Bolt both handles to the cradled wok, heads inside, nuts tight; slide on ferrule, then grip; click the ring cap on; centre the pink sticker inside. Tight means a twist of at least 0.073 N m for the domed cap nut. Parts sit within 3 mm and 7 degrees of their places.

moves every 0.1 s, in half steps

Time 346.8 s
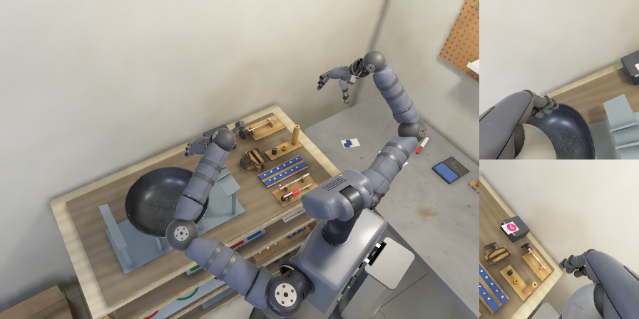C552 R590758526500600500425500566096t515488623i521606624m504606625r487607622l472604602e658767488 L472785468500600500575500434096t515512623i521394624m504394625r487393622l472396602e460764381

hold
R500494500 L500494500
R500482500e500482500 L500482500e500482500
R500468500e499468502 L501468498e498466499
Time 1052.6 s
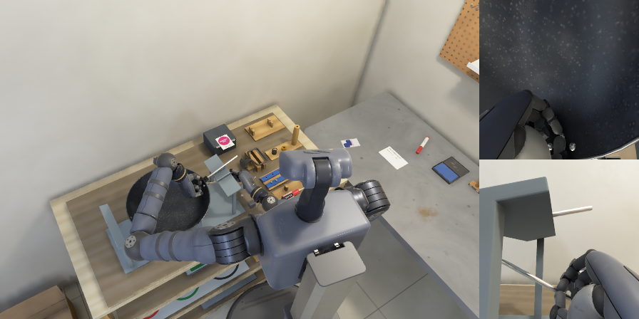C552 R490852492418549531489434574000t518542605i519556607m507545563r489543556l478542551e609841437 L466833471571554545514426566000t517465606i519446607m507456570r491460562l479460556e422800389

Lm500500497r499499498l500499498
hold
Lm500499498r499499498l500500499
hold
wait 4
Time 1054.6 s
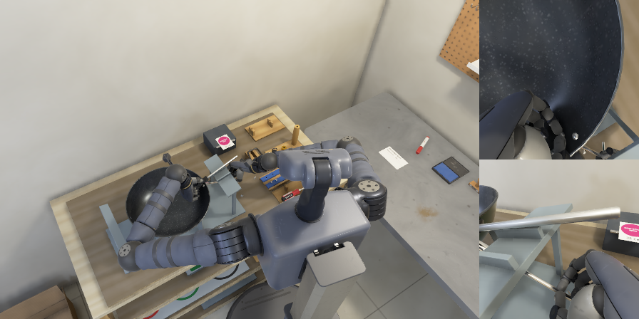C552 R491852490452577458438505579000t518542605i519556607m507545563r489543556l478542551e607793488 L465833471568555549550417524000t518464606i519447607m507455566r490459559l478459553e419797379

R499496502478486486500e457422527 L502500501514508508500
R499498502478486486500 L503500499514508508500
R498498504479488484500e466474507 L502502501513510510500t500498500i501503498r500499500
R499498502479486484500 L502502501513510510500
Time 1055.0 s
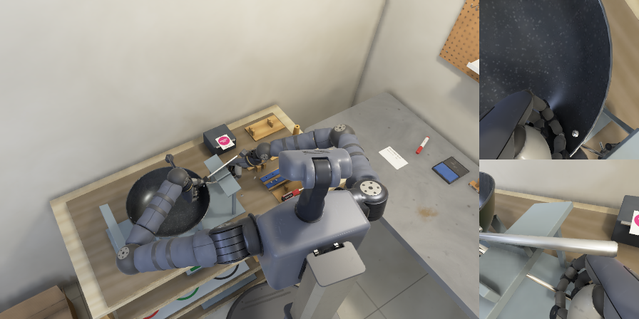C552 R491852490466574442433524570000t518542605i519556607m507545563r489543556l478542551e598780492 L465834471568554550556418512000t518464606i519447607m507455566r490459559l478459553e418796377

R501498498476484485500 L502500501513508510500
R500498500474484484500 L502500501515508511500
R497500501467480476500 L500502500522514514500
R496502498460474471500 L500502500525518518500
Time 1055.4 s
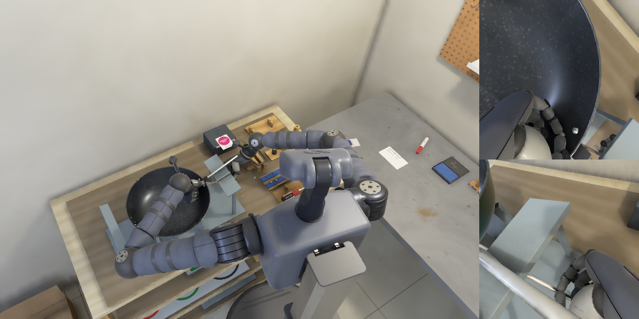C552 R492852489486563423430549552000t517542605i519556607m507545563r489543556l478542551e591786490 L465834471567554552564424496000t518464606i520447607m507455566r490458559l478459553e418795373

R496498498464476477500 L500500500521514516500
R498498499472482483500 L502500501517510512500
R499498497480486486500 L503500499514508508500
R499500497482488485500 L503500499512508508500
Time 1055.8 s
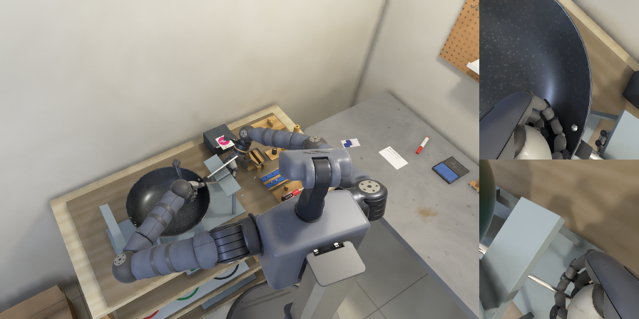C552 R492851489504547412432566531000t518542605i519556607m507545563r489543556l478542551e574789484 L465834471567553553570431482000t519464606i520446608m507455566r490458559l478459553e417793369

R498500499482488485500 L502500501511506509500
R499498497487490490500 L502500501510504507500
hold
Lt498499500i500504497
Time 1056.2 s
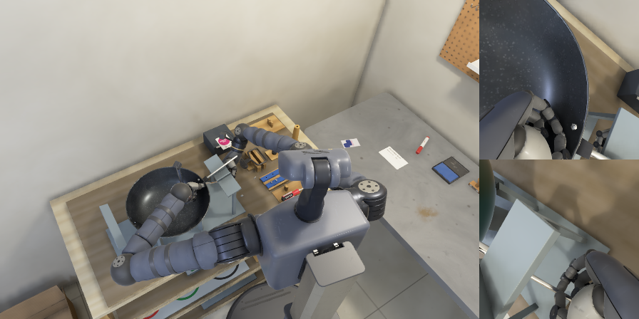C552 R492851489512539409434572522000t518542605i519556607m507545563r489543556l478542551e560790478 L464834471566552553571434476000t519464606i519446608m507455566r490458559l478459553e417792367

R499500497500500500500 L506500501499500502500
R498500499
hold
hold
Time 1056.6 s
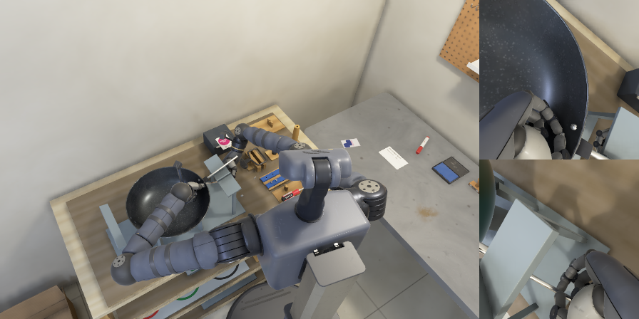C552 R492851489512539409434572522000t518542605i519556607m507545563r489543556l478542551e559790477 L465834471567552553571434476000t518463606i519446608m507455566r490458559l478459553e417792367

hold
hold
R500502500 L504502502498498499500
R503504503502502501500 L504500502495496498500
R503504503509506504500 L502500501493494497500
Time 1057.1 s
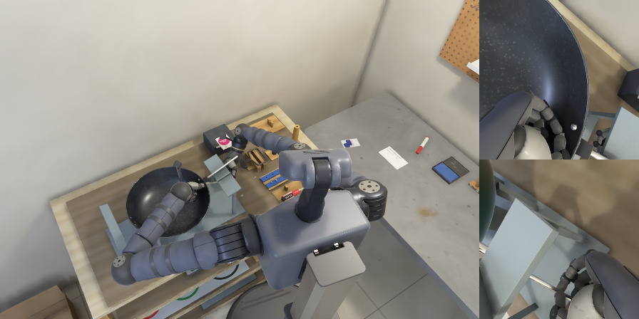C552 R492851489512539409434572522000t518542605i519556607m507545563r489543556l478542551e559790477 L465834471567552553571433478000t518463606i519446608m507455566r490458559l478459553e417792367

R505502504516510509500 L502500501493494497500
R507500503518512513500 L504500500493494497500
R504500500519512515500e577488533 L504500500492494494500
R503498499518512515500 L502500501492494494500
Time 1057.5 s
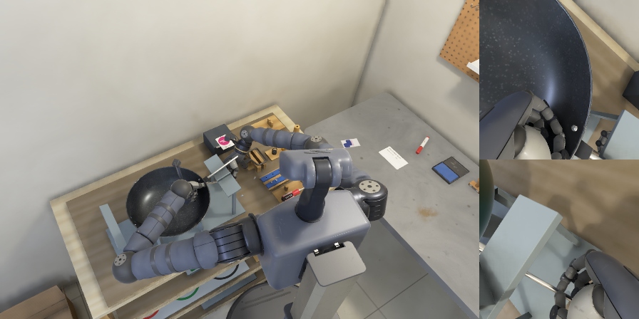C552 R493852489501551414431562536000t518542605i519556607m507545563r489543556l478542551e577789486 L465834471567553553569429484000t517463606i519446608m507455566r490458559l478459553e417793369

R502498501522516514500 L502500501493496497500
R504500502534524522500
R504500500543530530500
R503498497541526531500e571460517
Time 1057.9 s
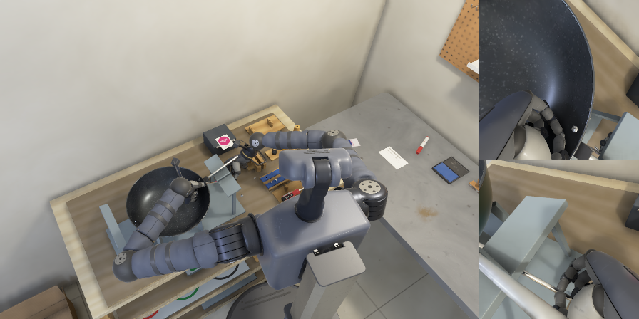C552 R492853490478569430431539560000t518542605i519556607m507545563r489543556l478542551e594785490 L465834471567553552568427488000t517464606i519446608m507455566r490458559l478459553e418794370

R501496494529518524500
R499496497519514515500
R499498497517512512500e509478504
R502500496517510512500
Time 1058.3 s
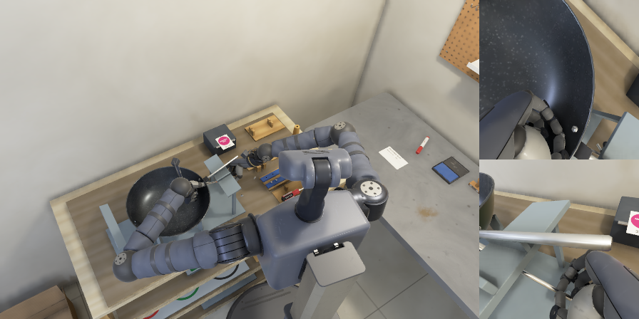C552 R492853490461576447434518573000t518542605i519556607m507545563r489543556l478542551e599777492 L465834471567553552568427487000t517464606i519446608m507455566r490458559l478459553e418794370

R501502494514510513500
R501500498516510514500
R501498503518512513500
R500498500521514516500e541600457
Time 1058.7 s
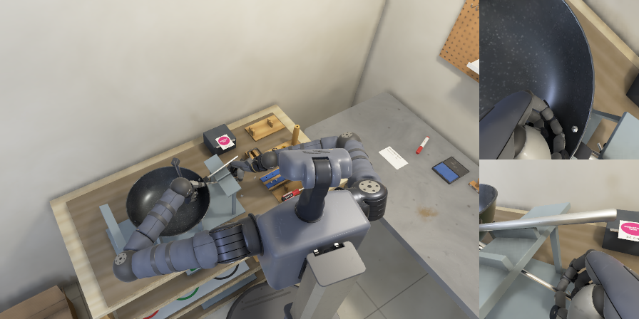C552 R491853490451577460439503579000t518542605i519556607m507545563r489543556l478542551e607790488 L465834471567553552568427488000t517464606i519446608m507455566r490458559l478459553e418794370

R501500498530520522500
R502502501535524525500
R504500502533522524500
R502500501520512514500
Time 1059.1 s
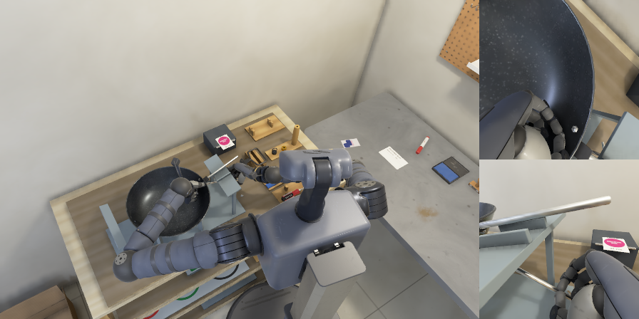C552 R491853491434574486454475585000t518542605i519556607m507545563r489543556l478542551e614815473 L465834471567553552568427488000t517464606i519446608m507455566r490458559l478459553e418794370

R500500500506504505500
hold
hold
hold
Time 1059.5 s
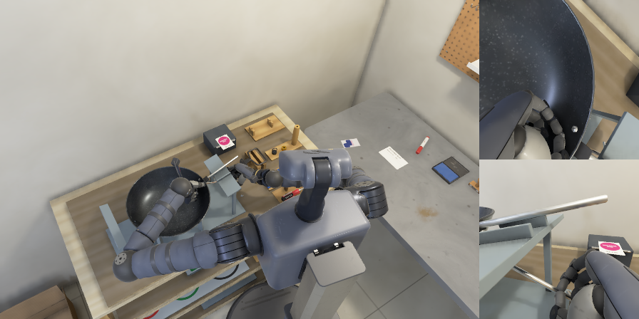C552 R491853491432573489456472585000t518542605i519556607m507545563r489543556l478542551e615818471 L465834471567553552568427487000t517464606i519446608m507455566r490458559l478459553e418794370

R499500497517510512500
R499500497533522524500e497590400
R502502495535524525500 L501500498
R501500498530520522500
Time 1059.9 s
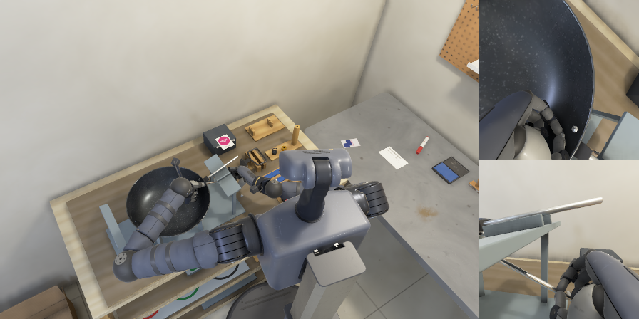C552 R490852492424564510470452583000t517542605i519556607m507545563r489543556l478542551e614831455 L465834471567553552568427487000t517464606i519446608m507455566r490458559l478459553e418794370

R501502498518514513500
R499502497508506506500
R498498499
R498498499502502501500
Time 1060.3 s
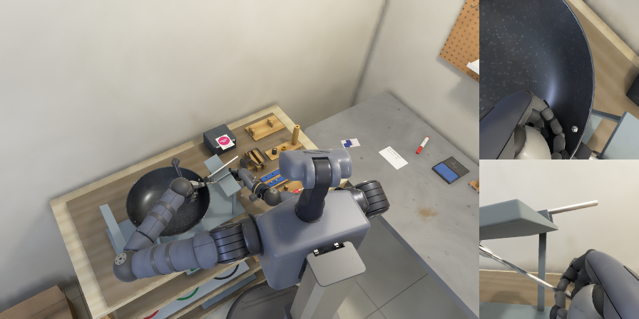C552 R490852492421558520479443580000t517542605i519556607m507545563r489543556l478542551e612837445 L465834471567553552568427487000t517464606i519446608m507455566r490458559l478459553e418794370

R498496499500500500500
R498496499495496498500
R498498499498498499500
R499498497505504504500
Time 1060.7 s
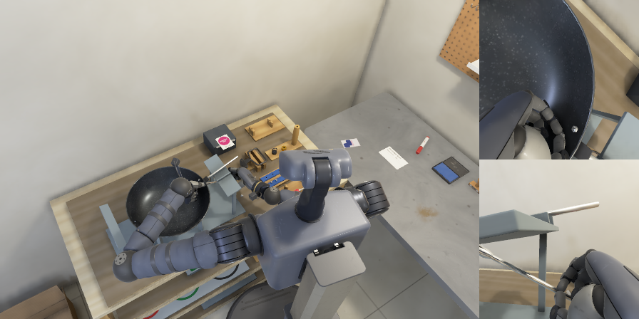C552 R490852492421559519478444580000t517542605i519556607m507545563r489543556l478542551e612837446 L465834471567553552568427488000t517464606i519446608m507455566r490458559l478459553e418794370

R500500496505504504500
R497498497500500500500
R498498499496498498500
R498498499498498499500
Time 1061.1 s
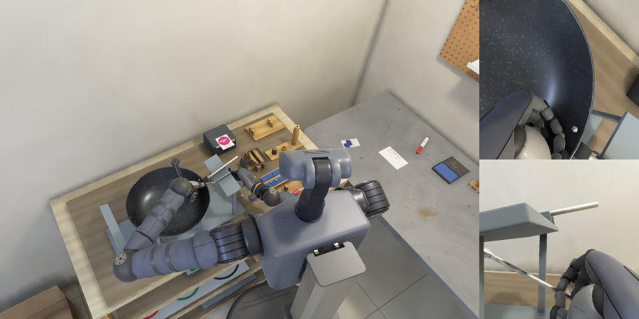C552 R490852491421558520479443580000t517542605i519556607m507545563r489543556l478542551e611838444 L465834471567553552568427488000t517464606i519446608m507455566r490458559l478459553e417794370

hold
hold
R499496497498498499500
R500496500490494493500
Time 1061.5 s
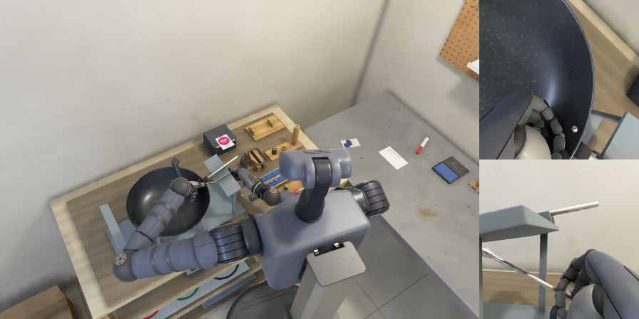C552 R490852491421559518478445580000t517542605i519556607m507545563r489543556l478542551e611837445 L465834471567553552568427488000t517464606i519446608m507455566r490458559l478459553e417794370

R499498502482488487500
R499498502477484483500
R500498500477484483500
R500498500477484483500
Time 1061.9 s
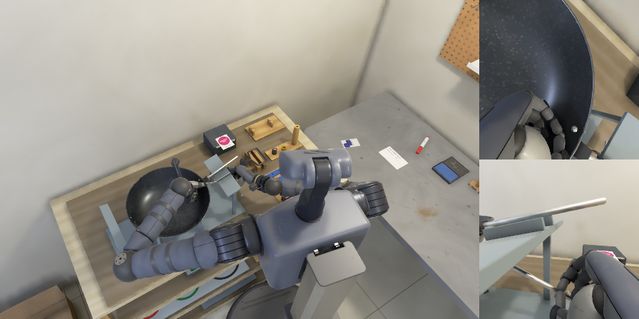C552 R490852491428569500463462585000t517542605i519556607m507545563r489543556l478542551e614828460 L465834471567553552568427488000t517464606i519446608m507455566r490458559l478459553e417794370

R500498500476484485500
R502496501484490491500
hold
hold
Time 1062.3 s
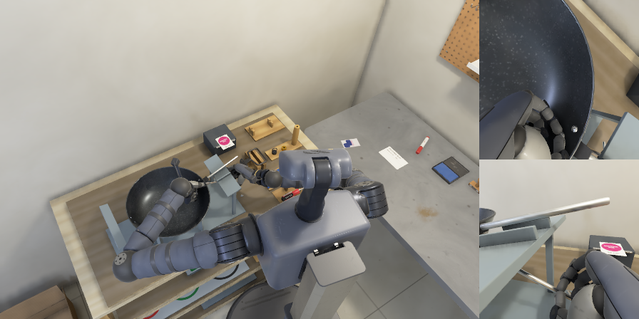C552 R490852491432573489456472585000t517542605i519556607m507545563r489543556l478542551e614819469 L465834471567553552568427488000t517464606i519446608m507455566r490458559l478459553e418794370

hold
R498498499495496496500
R498498499489492491500
R498496499486492492500
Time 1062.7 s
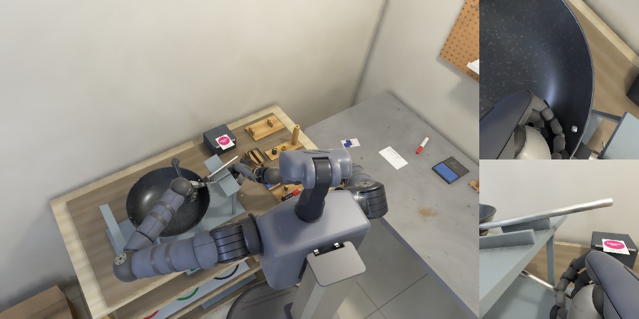C552 R490852491436575483452478585000t517542605i519556607m507545563r489543556l478542551e613816473 L465834471567553552568427488000t517464606i519446608m507455566r490458559l478459553e417794370

R498498499486492492500
R498498499486490492500e487450538
R498496499487490490500
R498496499487490490500
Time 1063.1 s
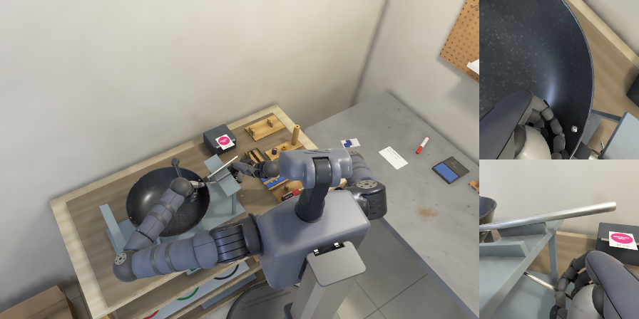C552 R490852490443577472446490583000t517542605i519556607m507545563r489543556l478542551e611806480 L465834471567553552568427488000t517464606i519446608m507455566r490458559l478459553e418793370

R499498497486490492500
R498498499486490492500
R498496499487490490500
R498496499487492490500
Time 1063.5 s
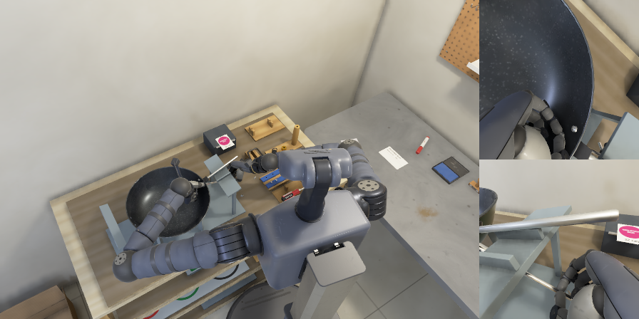C552 R491852490450577460440502580000t517542605i519556607m507545563r489543556l478542551e608796486 L465834471567553552568427488000t517464606i519446608m507455566r490458559l478459553e418793370

R498498499486492492500
R499498497486490492500
R498496499487490490500
R497496501487490490500e467446516
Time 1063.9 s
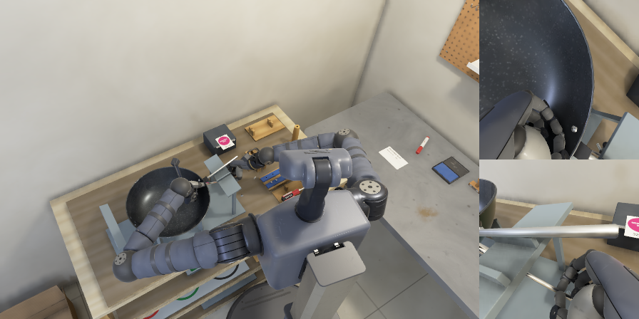C552 R491852489459576449435515575000t517542605i519556607m507545563r489543556l478542551e603785490 L465834471567553552568427488000t517464606i519446608m507455566r490458559l478459553e417793370

R497498501487492490500e466456511
R499498502487492490500
R498498499488492492500e487494501
R499498497491494496500
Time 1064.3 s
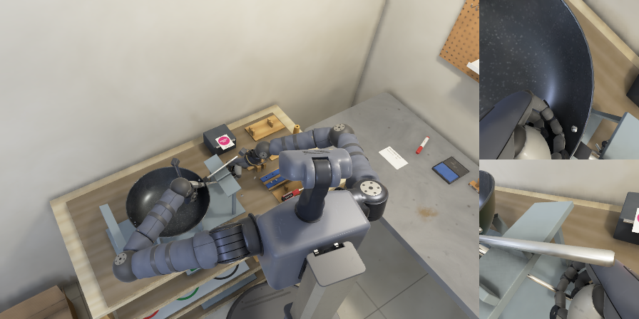C552 R491852489467573441433525569000t517542605i519556607m507545563r489543556l478542551e597780492 L465834471567553552568427488000t517464606i519446608m507455566r490458559l478459553e417794370

hold
R499498497
hold
hold
R498498499495496496500
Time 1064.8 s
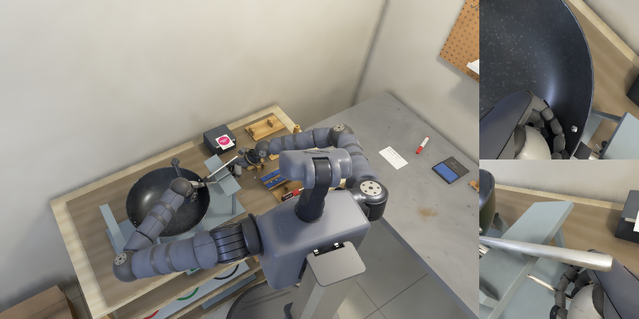C552 R491852489468573439432527568000t517542605i519556607m507545563r489543556l478542551e597780492 L465834471567553552568427488000t517464606i519446608m507455566r490458559l478459553e417794370

R498498499490492493500
R498498499488492492500
R498498499486492492500
R498498499486492492500
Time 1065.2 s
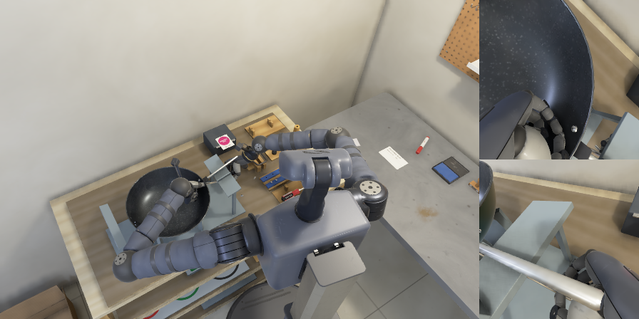C552 R491852489476569431430538561000t517542605i519556607m507545563r489543556l478542551e595783491 L465834471567553552568427488000t517464606i519446608m507455566r490458559l478459553e417794370

R499500497486492492500
R499500497488492492500
R498498499488490492500
R498498499487490490500
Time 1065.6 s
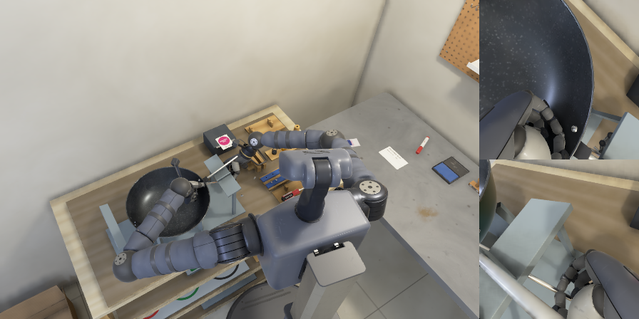C552 R491852489485563424429547553000t517542605i519556607m507545563r489543556l478542551e590786490 L465834471567553552568427488000t517464606i519446608m507455566r490458559l478459553e417794370

R498498499487492490500
R499500497486492492500
R499500497486492492500
R498500499486492492500
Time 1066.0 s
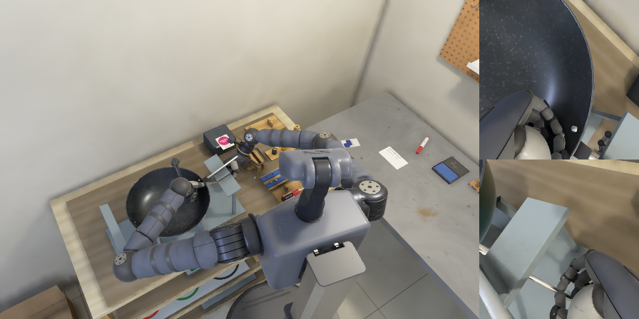C552 R492851489494556418430557544000t517542605i519556607m507545563r489543556l478542551e583787488 L465834471567553552568427488000t517464606i519446608m507455566r490458559l478459553e417794370

R498500499486492492500
R499500497486492492500
R499500497487490490500
R499500497487490490500
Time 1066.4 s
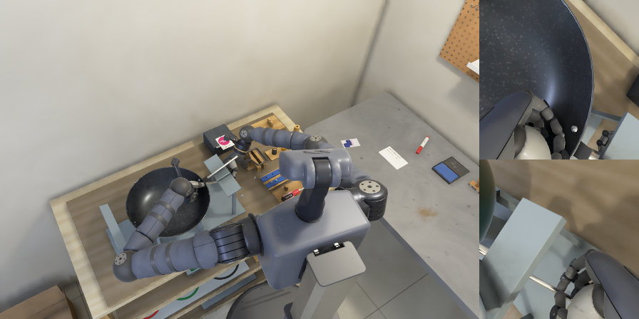C552 R492851489504548412432565533000t517542605i519556607m507545563r489543556l478542551e574789485 L465834471567553552568427488000t517464606i519446608m507455566r490458559l478459553e417794370

R499500497486492492500t505523483i509470469
R498500499486492492500
R499500497486492492500
R500498496
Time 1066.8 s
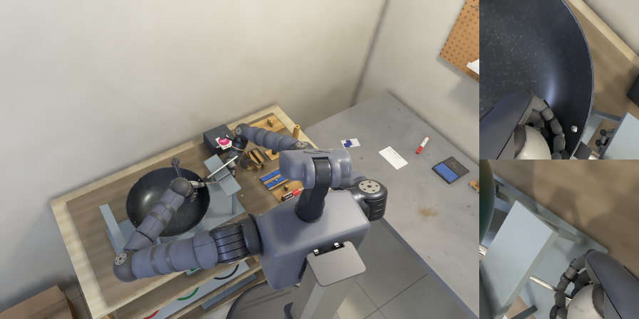C552 R492851489511540409434571523000t517542605i519556607m507545563r489543556l478542551e561790478 L465834471567553552568427488000t517464606i519446608m507455566r490458559l478459553e417794370

hold
R502498496
hold
hold
